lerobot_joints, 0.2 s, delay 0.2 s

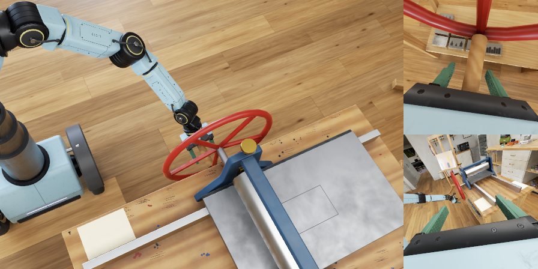R joints 39 34 -14 135 -98 70 0, 378 -75 1150, 35 90 -28, 93 -36 -2, 110. L joints 2 54 -24 49 -90 19 -45, 369 656 611, 56 17 -81, 0 -98 -20, 70. Torso joints 264. Camera 898 269 2082, -37 25 -89, 44 90 7
{"right_j1.pos": 38.8, "right_j2.pos": 34.4, "right_j3.pos": -13.9, "right_j4.pos": 135.5, "right_j5.pos": -97.9, "right_j6.pos": 70.5, "right_j7.pos": 0.4, "right_grip.pos": 100, "left_j1.pos": 2.4, "left_j2.pos": 54.2, "left_j3.pos": -23.7, "left_j4.pos": 49.1, "left_j5.pos": -90.1, "left_j6.pos": 18.5, "left_j7.pos": -45.4, "left_grip.pos": 64, "t1.pos": 264.3}

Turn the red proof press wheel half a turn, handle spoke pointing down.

{"right_j1.pos": 38.7, "right_j2.pos": 34.5, "right_j3.pos": -13.9, "right_j4.pos": 135.5, "right_j5.pos": -97.9, "right_j6.pos": 70.4, "right_j7.pos": 0.3, "right_grip.pos": 100, "left_j1.pos": -11.0, "left_j2.pos": 67.7, "left_j3.pos": -26.0, "left_j4.pos": 67.8, "left_j5.pos": -103.1, "left_j6.pos": 14.4, "left_j7.pos": -16.0, "left_grip.pos": 87, "t1.pos": 264.4}
